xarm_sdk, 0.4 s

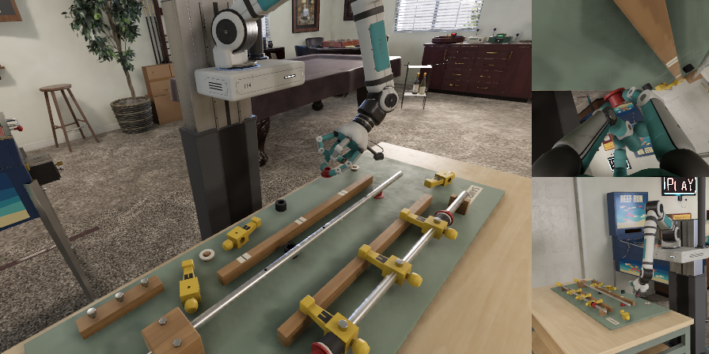R 410 37 67, -19 -71 -68, -16 -66 74, 39, tips 0 28 100, 17 -5 150, 16 22 108, -16 22 108, -18 -4 150. Base. Camera 865 -600 452, -67 58 -47, 67 74 -6
arm.set_servo_cartesian([409.8, 37.4, 67.1, 132.5, 0.6, -14.5])
arm.set_gripper_position(210)
arm.move_thumb(0.0, 28.3, 99.6)
arm.move_index(17.5, -4.8, 149.6)
arm.move_middle(15.9, 21.7, 107.8)
arm.move_ring(-16.1, 22.0, 108.3)
arm.move_little(-18.2, -4.2, 150.3)
base.move(0.0, 0.0, 0.0)

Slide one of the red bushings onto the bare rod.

arm.set_servo_cartesian([438.6, 64.6, 81.6, 147.8, 2.3, -12.2])
arm.set_gripper_position(208)
arm.move_thumb(0.0, 28.3, 99.5)
arm.move_index(8.6, -4.2, 146.2)
arm.move_middle(15.8, 21.8, 107.9)
arm.move_ring(-15.7, 22.4, 108.1)
arm.move_little(-8.4, -3.0, 146.6)
base.move(0.0, 0.1, 0.0)
